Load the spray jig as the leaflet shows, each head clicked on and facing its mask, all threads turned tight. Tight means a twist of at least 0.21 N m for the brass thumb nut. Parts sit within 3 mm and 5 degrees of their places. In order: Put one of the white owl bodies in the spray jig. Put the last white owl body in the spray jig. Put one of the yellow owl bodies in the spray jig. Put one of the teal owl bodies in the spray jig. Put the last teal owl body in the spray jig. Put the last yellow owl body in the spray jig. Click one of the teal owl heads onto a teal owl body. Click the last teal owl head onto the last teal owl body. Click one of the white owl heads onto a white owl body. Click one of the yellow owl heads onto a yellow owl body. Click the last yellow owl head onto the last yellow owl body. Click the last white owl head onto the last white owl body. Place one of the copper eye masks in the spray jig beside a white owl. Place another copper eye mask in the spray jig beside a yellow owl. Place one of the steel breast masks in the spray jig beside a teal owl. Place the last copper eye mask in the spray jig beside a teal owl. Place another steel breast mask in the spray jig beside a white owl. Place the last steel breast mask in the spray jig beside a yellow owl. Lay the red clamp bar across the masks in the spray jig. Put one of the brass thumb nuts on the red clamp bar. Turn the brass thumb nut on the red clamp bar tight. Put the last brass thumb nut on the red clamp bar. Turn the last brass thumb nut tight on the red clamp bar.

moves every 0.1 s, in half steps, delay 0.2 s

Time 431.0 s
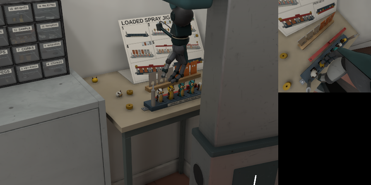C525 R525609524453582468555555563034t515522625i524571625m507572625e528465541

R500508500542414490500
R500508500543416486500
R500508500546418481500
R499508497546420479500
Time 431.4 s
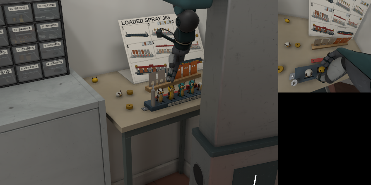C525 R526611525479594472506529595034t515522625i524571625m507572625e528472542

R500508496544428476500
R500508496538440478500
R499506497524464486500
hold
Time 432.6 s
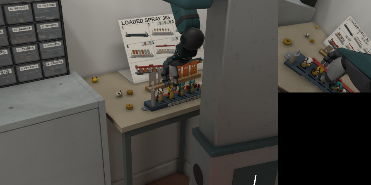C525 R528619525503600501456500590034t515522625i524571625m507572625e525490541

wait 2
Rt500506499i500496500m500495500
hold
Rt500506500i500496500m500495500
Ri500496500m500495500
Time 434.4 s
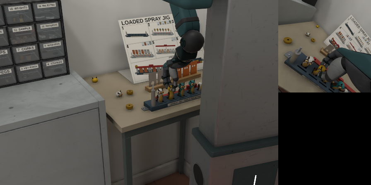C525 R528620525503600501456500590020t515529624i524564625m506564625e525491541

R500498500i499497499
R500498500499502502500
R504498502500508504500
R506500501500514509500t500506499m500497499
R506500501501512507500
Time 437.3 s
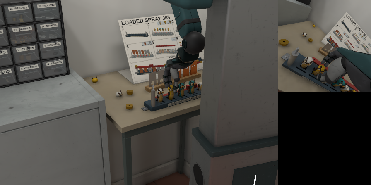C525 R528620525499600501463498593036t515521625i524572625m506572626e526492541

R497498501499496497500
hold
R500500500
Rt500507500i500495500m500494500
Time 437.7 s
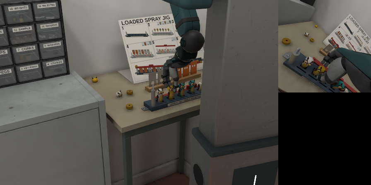C525 R528620525502600501458500591036t515521625i524572625m506572626e525490541

hold
Rt500507500i500495500m500494500
Rt500506500i500495500m500494500
Rt500505500i500495500m500494500
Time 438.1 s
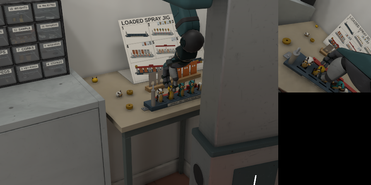C525 R528620525502600501458500591024t515528625i524567625m506567626e525490541

Rt500500499i500495500m500494500
Rt500504499i500499500m500498499
Rt501509497i500498499m500498498
Rt501511498
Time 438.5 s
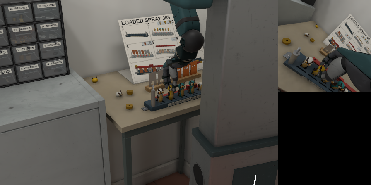C525 R528620525502600501458500591020t515528625i524563626m506562626e525490541

Ri499497499m500496499
Ri499496499m500495498
Rt500507498
hold
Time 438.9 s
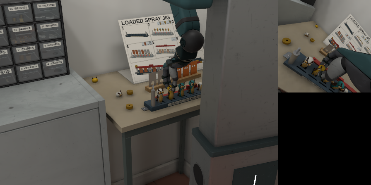C525 R528620525502600501458500591019t515530625i524565626m507564626e525490541

hold
hold
R500498500
hold
R499498497502498501500
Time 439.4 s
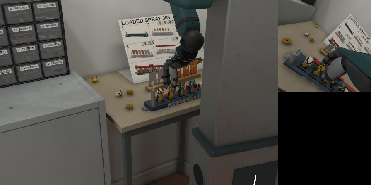C525 R528620525502600501458500591019t515530625i524564625m507563625e525490541

R499500493506496501500
hold
R499502497
R500502500
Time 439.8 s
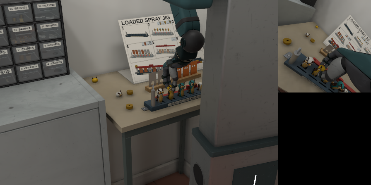C525 R527620525502600503456498590019t515530625i524564625m507563625e524492540

hold
hold
Rt500506498i500497499m500497499
Rt500502500i500499500m500499500
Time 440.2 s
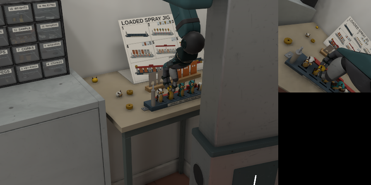C525 R527620525502600504456498590019t515530625i524564625m507563625e524492540

Rt500499500i500501500m500501500
Rt500497500i500504500m500503500
Rt500495500i500506500m500505500
Rt500492500i500508500m500509500
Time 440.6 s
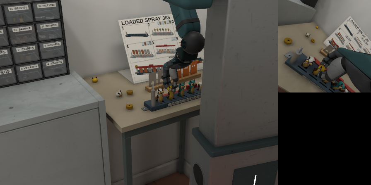C525 R527620525502600504456498590022t515528625i524566626m507565626e524492540

Rt500495500i500505500m500506500
Ri500502500
hold
hold
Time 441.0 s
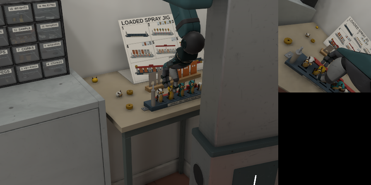C525 R527620525502600504456498590035t515522625i524572626m507572626e524492540

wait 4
R502500501498500499500
R501500503496500498500
R501500503496500498500
hold
hold
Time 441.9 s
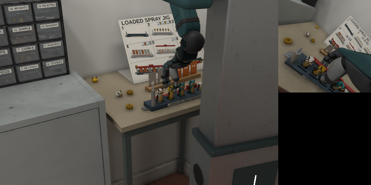C525 R528620525503600502456499590035t515522625i524572626m507572626e524491541

Rt500506500i500494500m500494500
hold
Rt500506500i500494500m500494500
Rt500505500i500494500m500494500
Rt500505500i500494500m500494500
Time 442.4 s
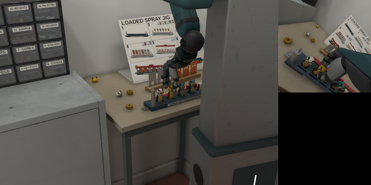C525 R528620525503600502456500590026t515526625i524567626m507567626e525491541

Rt500500499i500494500m500494500
Rt500503499i499498499m500498499
Rt501508498i499498499m499498498
Rt501510498
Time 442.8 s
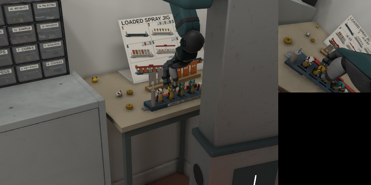C525 R528620525503600502456500590020t515527625i524562626m507562626e525491541

Ri500497499m500498499
Rm500497499
Rm500496499
Ri499496499
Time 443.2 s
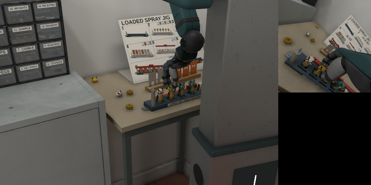C525 R528620525503600502456500590019t515529624i524563626m506563625e524491541

hold
hold
R500498500
hold
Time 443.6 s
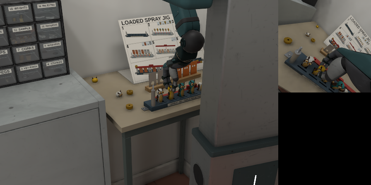C525 R528620525503600502456500590019t515529624i524563626m506563626e524491541

R500498500499504502500
R502500501498506504500
hold
hold
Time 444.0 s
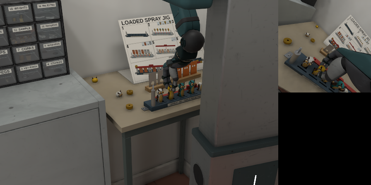C525 R528620525502600501458500591019t515529624i524563626m506563626e525491541

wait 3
R500502500
hold
R500502500
hold
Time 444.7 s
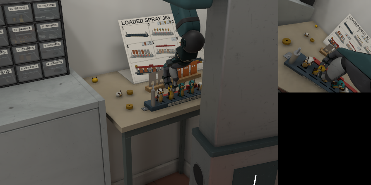C525 R528620525502600501459500591019t515529624i524563626m506563626e525491541

hold
Rt500505499i500497499m500498499
Rt500502500i500499500m500499500
Rt500499500i500501500m500501500
Rt500497500i500504500m500503500
Rt500495500i500505500m500505500
Rt500492500i500508500m500509500
Rt500495500m500507500
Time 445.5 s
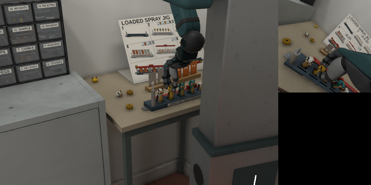C525 R528620525502600501459500591022t515527625i524565626m506564626e525491541

Rt500498500
Ri500501500m500501500
hold
hold
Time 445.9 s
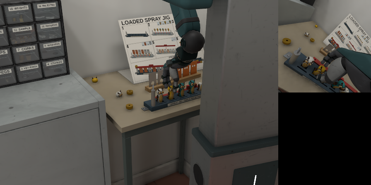C525 R528620525502600501459500591036t515521625i524572626m506572626e525491541

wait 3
R500482500t500501500i500499500m500499500
R497462503
R481456513502496501500
R462462527500490500500
R440462541500486500500
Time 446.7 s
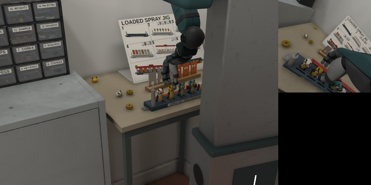C525 R526614526501600501458499591034t515522625i524571626m506571626e524485541

R422462553500484500500
R411470557500482500500
R406480559500484500500
R405498561500486500500
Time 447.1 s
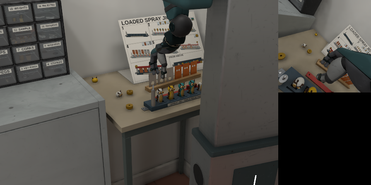C525 R512607536501600501448500585034t515522625i524571626m506571626e516471536

R407514562500488500500
R408524560500490500500
R409528558500490500500
R409528558500490500500
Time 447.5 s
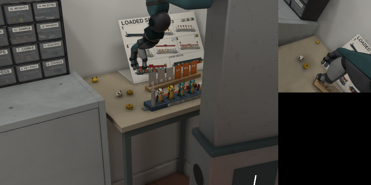C525 R492609549501600501440500580034t515522625i524571626m506571626e509468532

R410530559502492501500
R408530560501494503500
R410530559499494502500
R410528559500494500500
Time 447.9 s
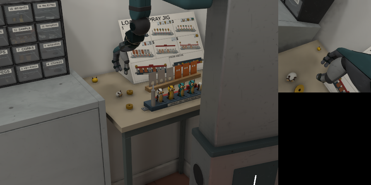C525 R473616561501600501435500576034t515522625i524571626m506571626e504476529

R410530559502494501500
R411530557502494501500
R417528555502494501500
R435520543
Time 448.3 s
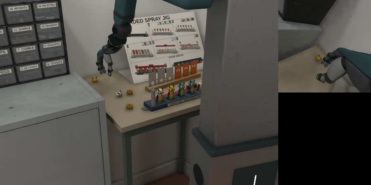C525 R455622574502600501432501573034t515522625i524571626m506571626e502490526

R456514531
R478508514
hold
R498500499
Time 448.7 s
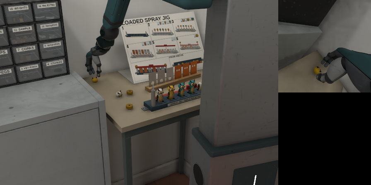C525 R445625580501600501431500572034t515522625i524571626m506571626e502501524

R500500500
R500502500
R501516498500500500500
R501530498
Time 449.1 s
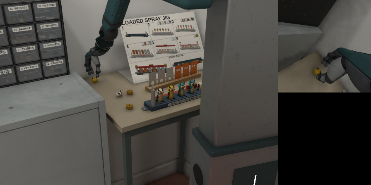C525 R444626581501600501431500572034t515522625i524571626m506571626e502502524

R501534498
R500530500
R500518500
hold
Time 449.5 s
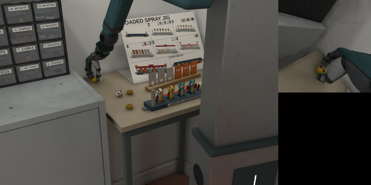C525 R444632580501600501431500572034t515522625i524571626m506571626e503510522

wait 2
Rt500506500i500494500m500495500
hold
Rt500506500i500494500m500494500
Rt500505500i500494500m500494500
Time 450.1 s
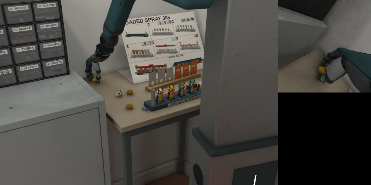C525 R444633580501600501431500572032t515523625i524570626m506571626e504511521

Rt500500499i500499500m500494500
Rm500494499
Rt501506499i499496499m500499499
Rt501511498i499494499m500499499
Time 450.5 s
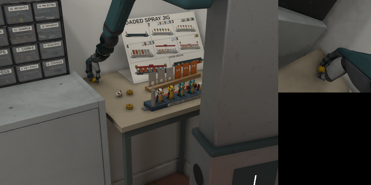C525 R444633580501600501431500572022t515527625i525565626m506563626e504511522

Rt500509499i499495499m500500499
Rm500498499
Rm500497499
hold
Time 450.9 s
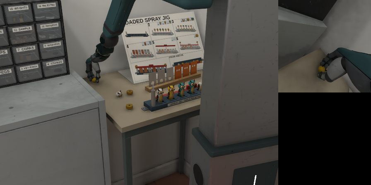C525 R444633580501600501431500572021t514528625i524565626m506564626e504511522

Rt502508498
hold
hold
R510490493i499495498
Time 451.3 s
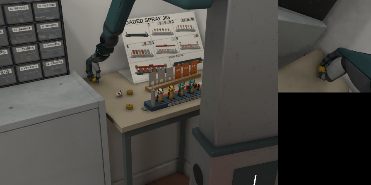C525 R444633580501600501431500572020t514528625i524564626m506563626e504511522

R522480481t501508498i499494498
R543470462
R564468445500502500500t501509498m500496499
R578468434
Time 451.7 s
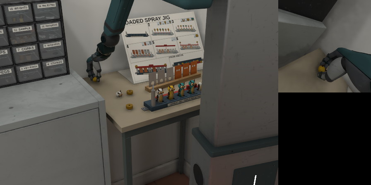C525 R446631579501600501431500572020t515528625i524564626m506563626e503506523

R584474428
R585482426499502497500
R588488425
R588492425498504499500
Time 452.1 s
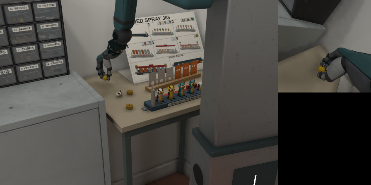C525 R463624564501600502432499573020t515528625i524564626m507563626e501485527

R588496425500504500500
R585508426500504500500
R584522428499504497500
R579538435498504499500
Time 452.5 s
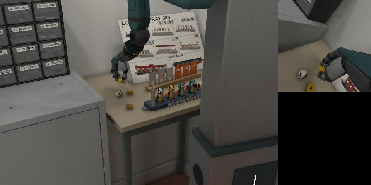C525 R481622548501600503433499575020t515528625i524564626m507563626e503482528

R570546441500504500500
R549540458500504500500
R528530477
R512518492
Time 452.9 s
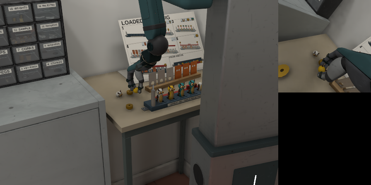C525 R496630535501600502436499577020t515528625i524564626m507563626e506492529

hold
hold
hold
Rt501505499i500497499m500498499
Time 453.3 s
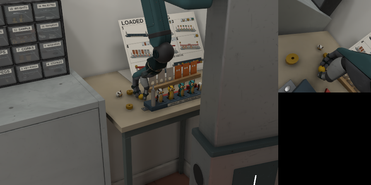C525 R499633534501600502436499577020t515528625i524564626m507563626e506494529

Rt500499500i500499500m500499500
Rt500498500i500502500m500502500
R501500498t500496500i500505500m500505500
Rt500494500i500507500m500509500
Rt500496500m500507500
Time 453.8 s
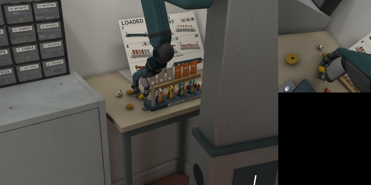C525 R499633534501600502436499577024t514526625i524566626m507564626e506494529

Ri499502500m500503500
Rt501500500
hold
hold
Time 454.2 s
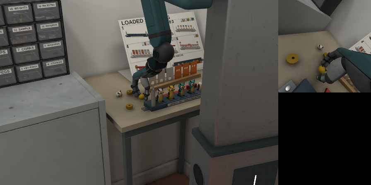C525 R499633533501600502436499577034t515522625i524571626m507571626e506494529

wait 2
R500480500
R499458502499498497500
R492432508489492484500
R487416514476484470500
R485402519468478459500
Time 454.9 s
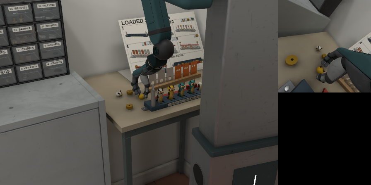C525 R499629534502600502436500577034t515522625i524571626m507571626e506490530

R485398519462474457500
R483398519460472458500
R483404519461474461500
R487426514467480470500
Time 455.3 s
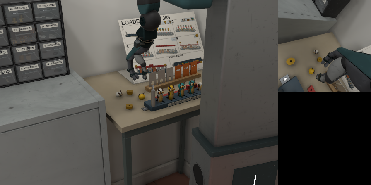C525 R497610536527595485429530564034t515522625i524571626m507571626e506463528

R491448509477486479500
R496474505487492490500
R498490504
hold
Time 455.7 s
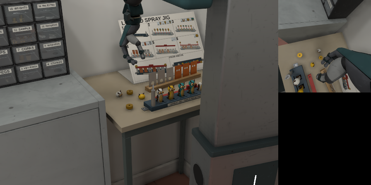C525 R495593539551581470431559542034t515522625i524571626m507571626e508449524

hold
hold
B500500503
B500500509
B500500517
